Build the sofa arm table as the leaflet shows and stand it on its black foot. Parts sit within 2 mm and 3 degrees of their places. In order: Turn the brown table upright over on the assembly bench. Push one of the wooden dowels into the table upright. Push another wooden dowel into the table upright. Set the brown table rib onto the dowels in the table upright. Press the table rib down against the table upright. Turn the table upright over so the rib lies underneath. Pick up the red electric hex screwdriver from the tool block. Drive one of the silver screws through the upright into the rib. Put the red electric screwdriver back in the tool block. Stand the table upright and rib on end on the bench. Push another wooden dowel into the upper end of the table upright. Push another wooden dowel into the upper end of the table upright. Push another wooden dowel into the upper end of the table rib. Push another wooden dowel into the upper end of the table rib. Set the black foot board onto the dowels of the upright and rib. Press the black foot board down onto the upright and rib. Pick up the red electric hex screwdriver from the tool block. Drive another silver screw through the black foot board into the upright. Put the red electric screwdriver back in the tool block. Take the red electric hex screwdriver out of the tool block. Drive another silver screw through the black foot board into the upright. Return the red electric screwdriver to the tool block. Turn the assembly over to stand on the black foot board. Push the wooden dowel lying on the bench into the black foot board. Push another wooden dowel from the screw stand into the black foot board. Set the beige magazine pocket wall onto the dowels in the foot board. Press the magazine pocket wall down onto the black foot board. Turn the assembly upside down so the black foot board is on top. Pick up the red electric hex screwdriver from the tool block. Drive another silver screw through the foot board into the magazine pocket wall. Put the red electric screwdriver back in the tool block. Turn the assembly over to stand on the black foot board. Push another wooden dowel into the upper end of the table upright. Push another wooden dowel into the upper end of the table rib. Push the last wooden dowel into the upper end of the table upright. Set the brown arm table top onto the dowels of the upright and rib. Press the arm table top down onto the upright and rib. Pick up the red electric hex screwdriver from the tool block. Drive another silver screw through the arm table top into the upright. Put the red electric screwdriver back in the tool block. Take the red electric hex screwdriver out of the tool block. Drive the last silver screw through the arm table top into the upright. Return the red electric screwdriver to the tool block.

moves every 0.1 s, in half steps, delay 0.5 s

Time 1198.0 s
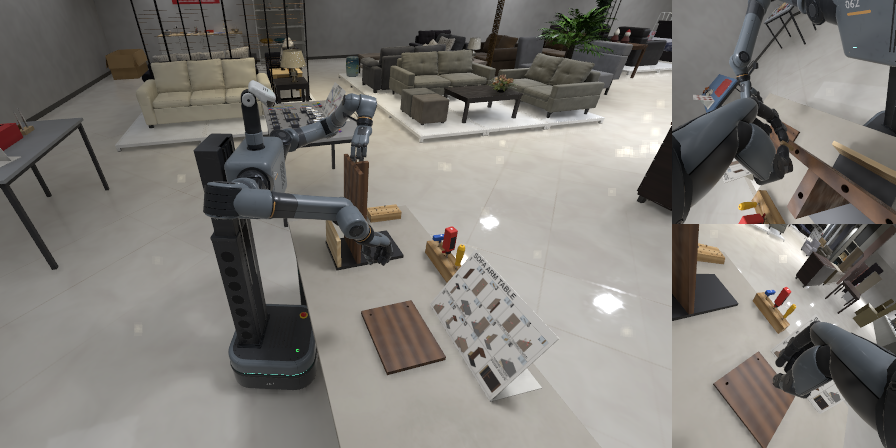C533 R528679475499600500582501557010t517533623i525560625m506560625r486561621e427603443 L519635581500600500520500598000t517464607i525446608m506455566r487458558e486631669

hold
hold
L500502500
L500504500
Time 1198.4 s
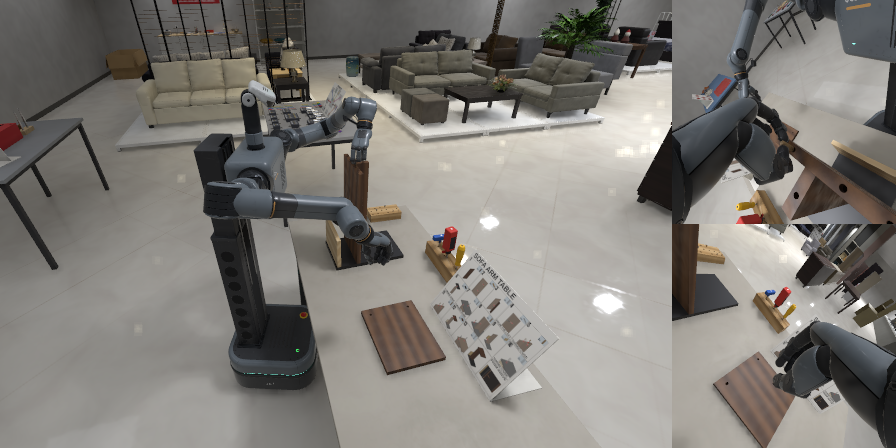C533 R528679475499600500582501557010t517533623i525560625m506560625r486561621e427603443 L519639581500600500520500598000t517464607i525446608m506455566r487458558e485633670

L500504500
L500504500
L500506500
L500506500
Lt501497499i500503499
hold
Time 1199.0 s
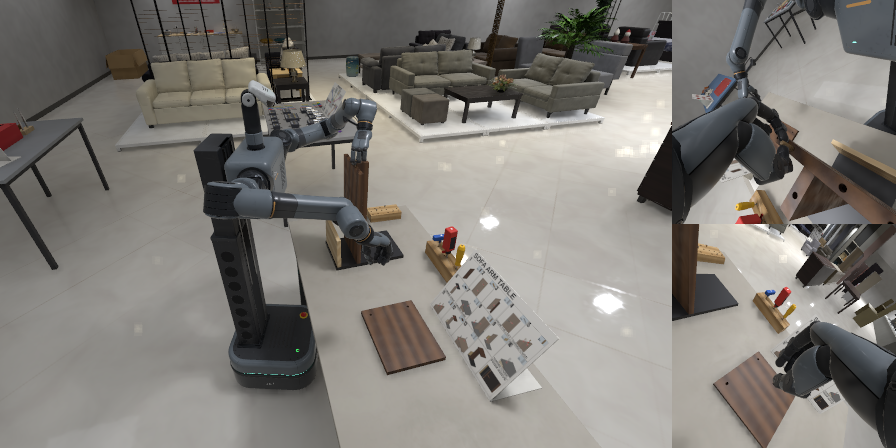C533 R528679475499600500582501557010t517533623i525560625m506560625r486561621e427603443 L519639581500600500520500598000t517464607i525446608m506455566r487458558e485633670

hold
Lt501498499i500502499
L500500500t500499500i500500499
Lt500501500i500499500
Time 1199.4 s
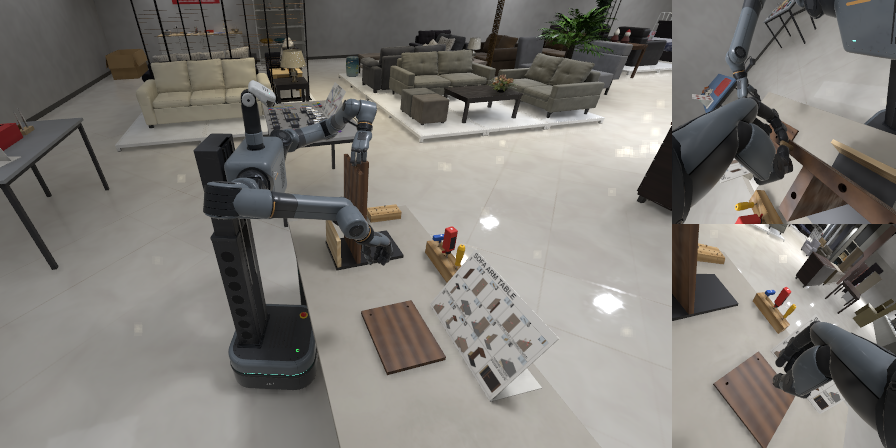C533 R528679475499600500582501557010t517533623i525560625m506560625r486561621e427603443 L519640581500600500520500598000t517465607i525446608m506455566r487458558e485633670

L500498500t500502500i500498500
L500488500t500503500i500498500
L500478502t500503500i500497500
L504478509494500501500t500504500i500494500m500501503r500501503
L508482518487500503500m500500505r500501505
L510494521485500503500i500496500m500500506r500502506e482506516
L509506516489500504500m500500506r500501505
L504514509493500503500r500501504
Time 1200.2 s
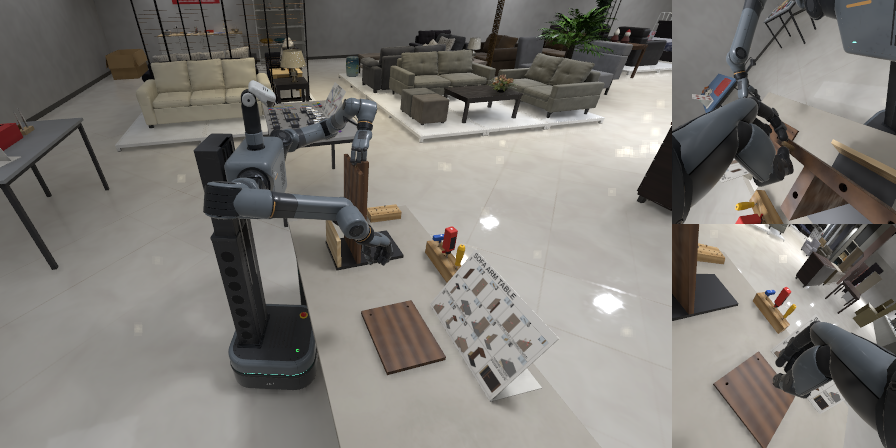C533 R528679475499600500582501557010t517533623i525560625m506560625r486561621e427603443 L519638581500600500520500598002t517468607i525443608m506455566r487458558e486632670

L502516502m500501503
L498518498i500499501
L500522500
L500526502
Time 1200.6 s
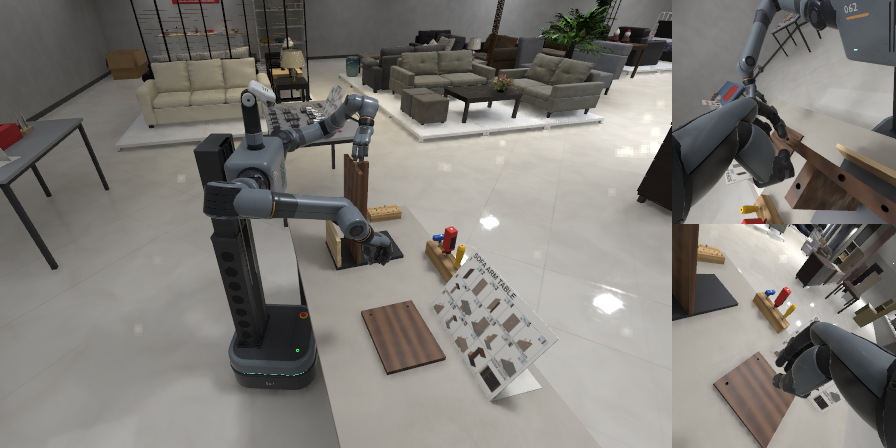C533 R528679475499600500582501557010t517533623i525560625m506560625r486561621e427603443 L521636585498600491520510597007t517470607i525438608m506455572r487460564e483634673

L500530502i500497504
L502534502
L501536504i500496506
L501540504i500495507
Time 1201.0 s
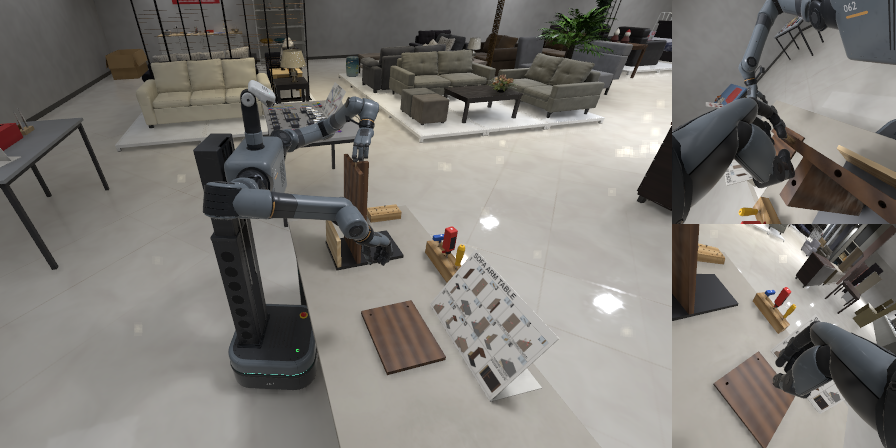C533 R528679475499600500582501557010t517533623i525560625m506560625r486561621e427603443 L521638584498599489520511597006t517471607i525439606m506456575r487460566e481635674

L501544504i500494508
R505500503 L501542506i500493509
L505502503500500500500i500491510
Li501490510
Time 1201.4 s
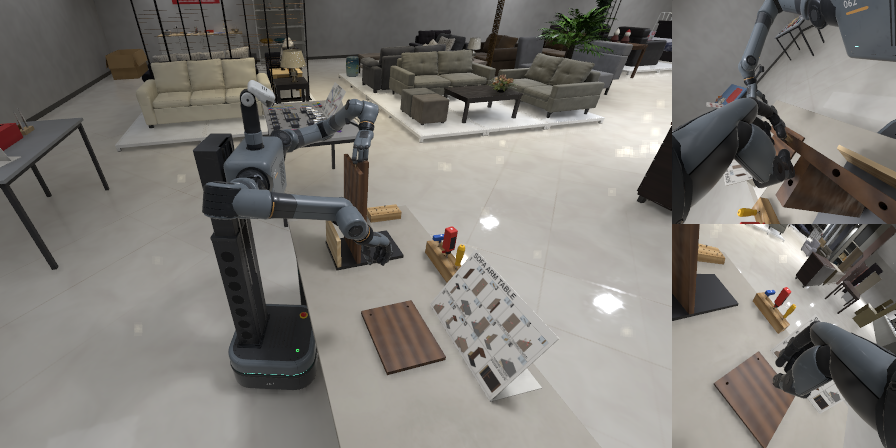C533 R528679475499600500582501557010t517533623i525560625m506560625r486561621e427603443 L521640584498599488520512597006t517471607i525440605m506456575r487460566e481636674

R504500501 Li501490507
R500500498
hold
R500502498 L501512496
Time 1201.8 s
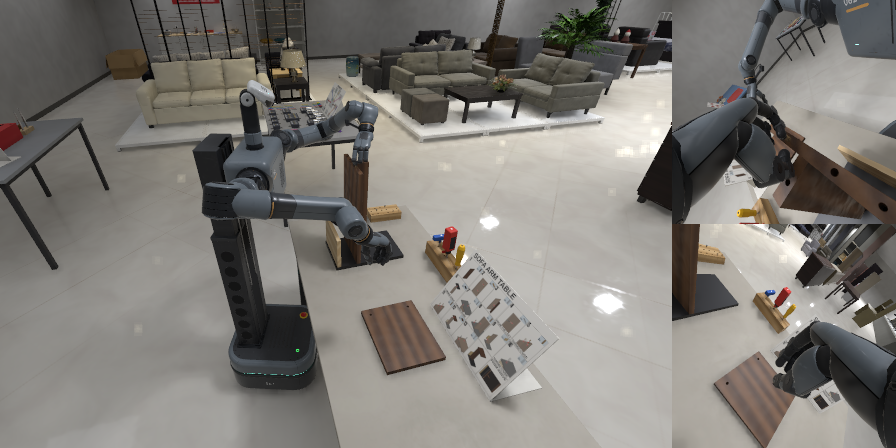C533 R528679475499600500583501557010t517533623i525560625m506560625r486561621e427603443 L521641584498599487519513597006t517471607i525440605m506456575r487460566e480637674

Li501492504
L500508498
hold
L500504498
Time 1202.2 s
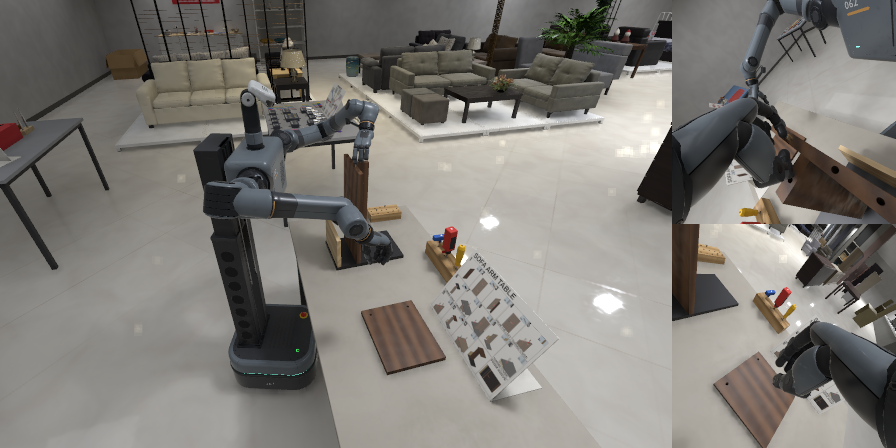C533 R528679475499600500582501557010t517533623i525560625m506560625r486561621e427603443 L521640585498599486519514597007t517471607i525437610m506456575r487460566e480637674

Li501492503
L500502498
L500502500i500495502
L500498500i500501499
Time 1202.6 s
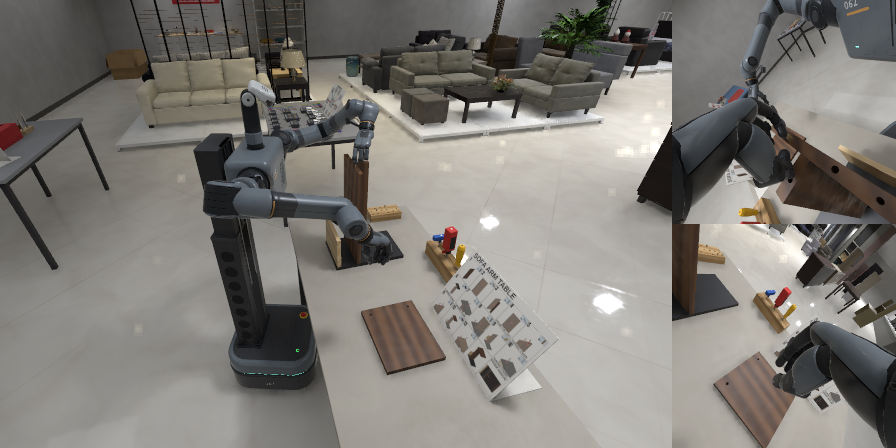C533 R528679475499600500582501557010t517533623i525560625m506560625r486561621e427603443 L521640585498599487519513597008t517471607i525436610m506456575r487460566e481637674

L500484500t501495498i499511494m500500499r500500499
L500466502t502488495i499519490m500500497r500500497
L501450506t501500500i500504498m500499500r500499500
R500500500 L502446517500496500500t501494498i500507497m500500499r500499499
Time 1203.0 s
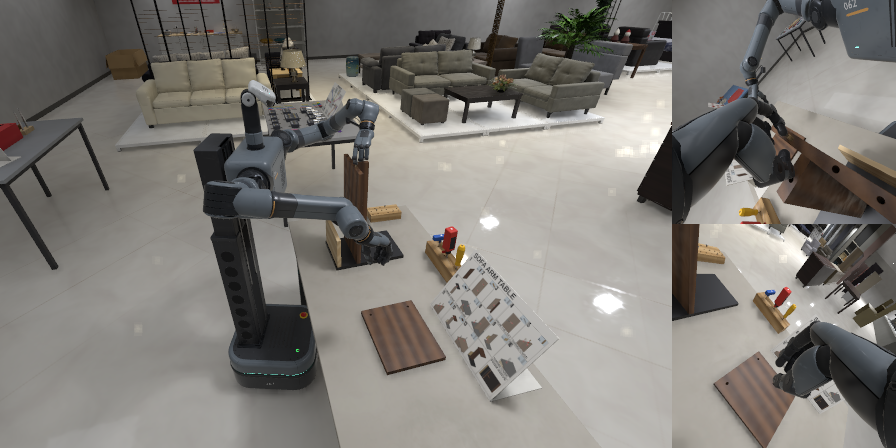C533 R528679475499600500582501557010t517533623i525560625m506560625r486561621e427603443 L521640585498599487520513597011t517471607i526431612m506456575r487460566e481637674

L503460550502488502500t499507503i500494504m500500502r500500502
L505476585502480502500t500503501i500501501m500500501e445476545
L503488603502476500500t499505502i500495502
L504494608502476500500i500497501
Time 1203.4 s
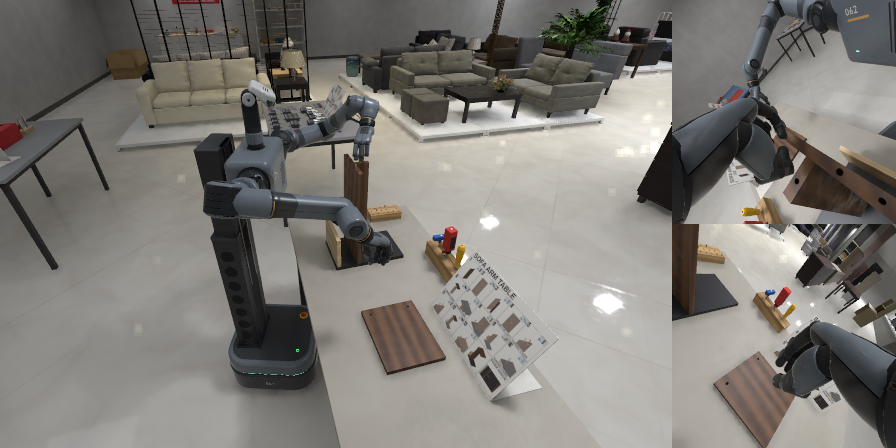C533 R528679475499600500583501556010t517533623i525560625m506560625r486561621e427603443 L521633586498599487520513597000t518463604i525444605m506456573r487460565e482634673

L507500602503476503500
L512506599503474503500
L517518594503474503500
L522534591503472503500e434478520
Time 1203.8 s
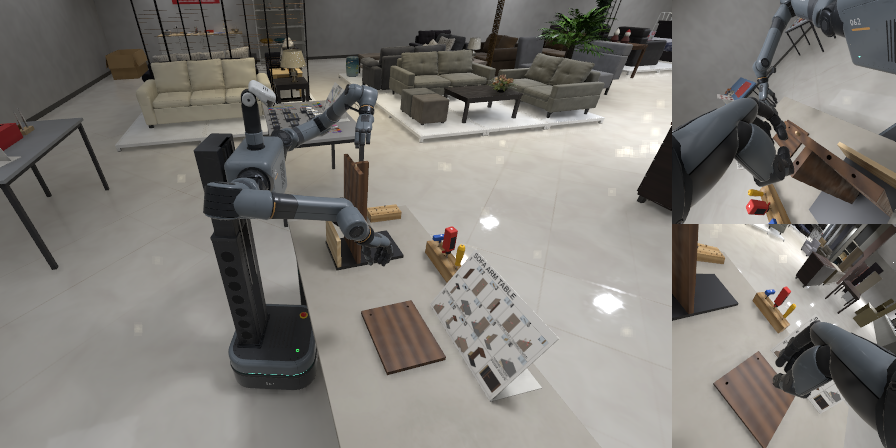C533 R528679475499600500582501557010t517533623i525560625m506560625r486561621e427603443 L522627601499599488506512599003t518468607i525441608m506456574r487460566e472629681

L528550582504472501500
L533564569504472501500
L539576554504472501500
L542582542504474501500
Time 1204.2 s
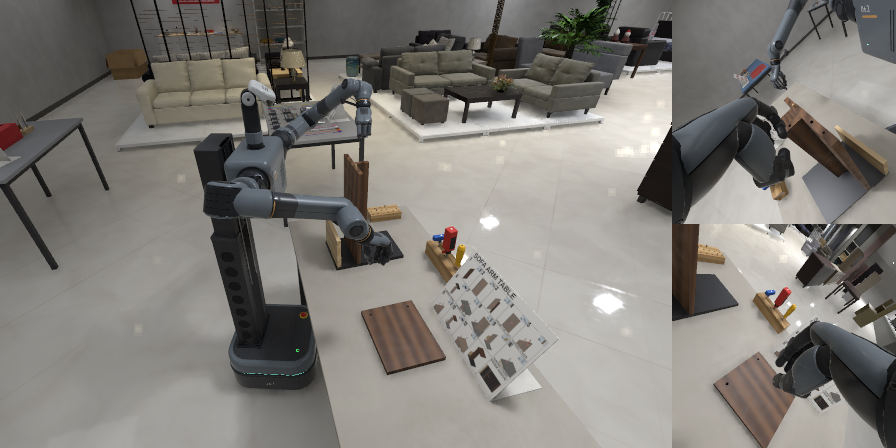C533 R528679475499600500582501557010t517533623i525560625m506560625r486561621e427603443 L525628623500599489487511599005t517469607i525438609m506456575r487460566e456626688

L543586535504476501500
L542588530504476501500e500518502
L541588528504476501500e504518501
L541588528504478501500e508528500
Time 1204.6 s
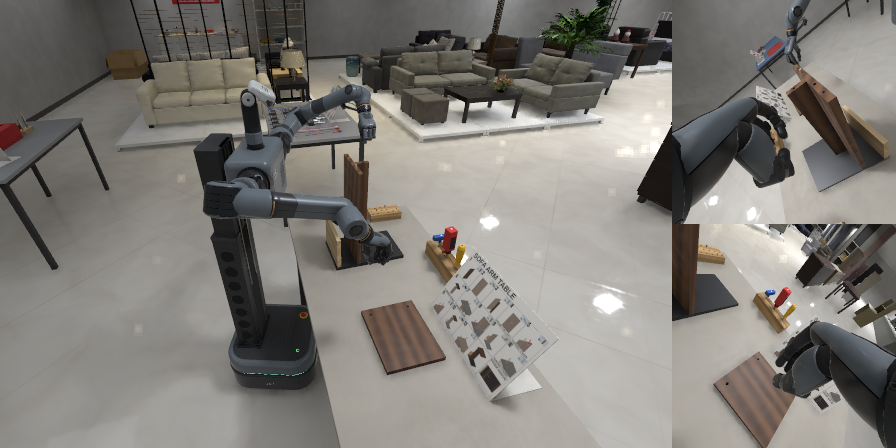C533 R528679475499600500582501557010t517533623i525560625m506560625r486561621e427603443 L531639638501600491468509594006t517469607i525438609m506456575r487460566e448624690

L543588528502478500500e515532499
L545588529502476498500
L545590529502476498500
L543588526502476500500
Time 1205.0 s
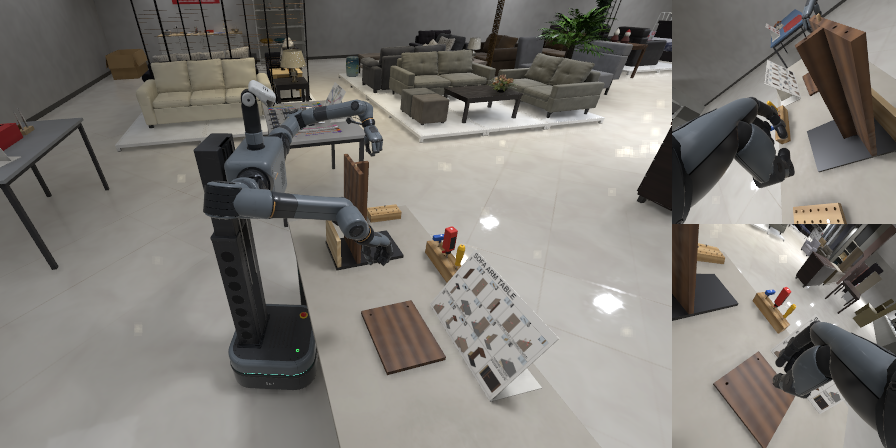C533 R528679475499600500582501557010t517533623i525560625m506560625r486561621e427603443 L540658646501600493451506587006t517469607i525438609m506456575r487460566e446628691

L543588526504476501500
L543588526504478499500
L544588524502478498500
L544588524502476498500
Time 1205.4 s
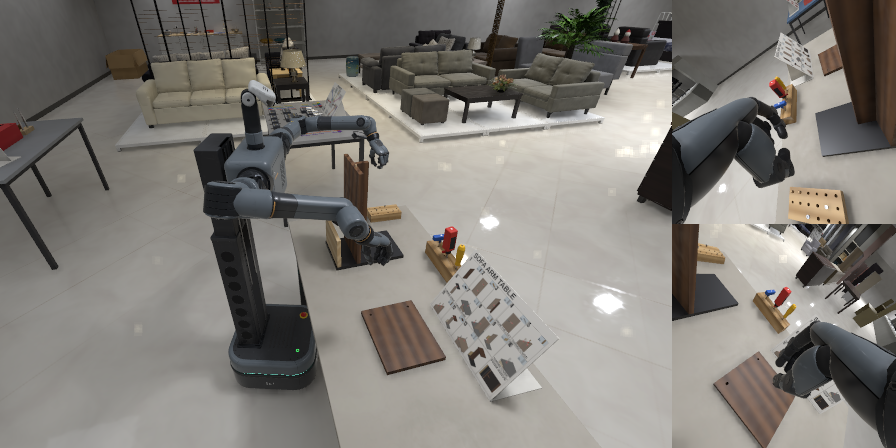C533 R528679475499600500582501557010t517533623i525560625m506560625r486561621e427603443 L551680654501600495435504576006t517469607i525438609m506456575r487460566e449637690

L543586526504476499500
L545588527504476501500
L546588525504478501500
L546586523504478499500
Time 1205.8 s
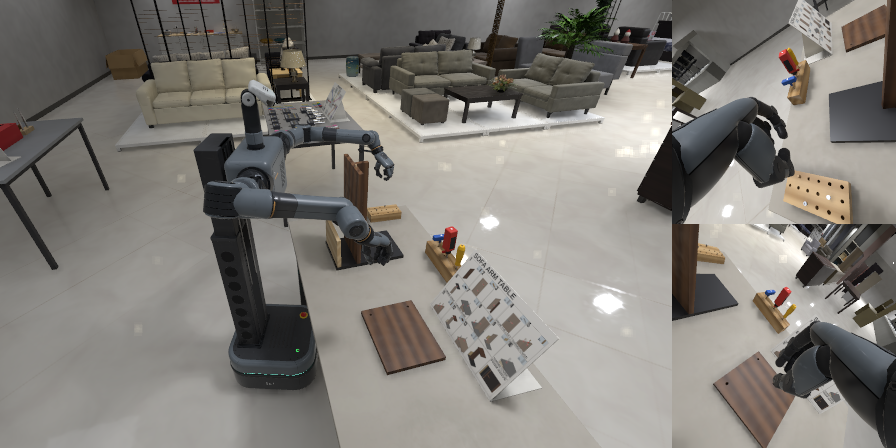C533 R528679475499600500582501557010t517533623i525560625m506560625r486561621e427603443 L559697660501600497424503565006t517469607i525438609m506456575r487460566e453644688

L546586525504476499500
L540584522502478498500
L524574510
L510564500
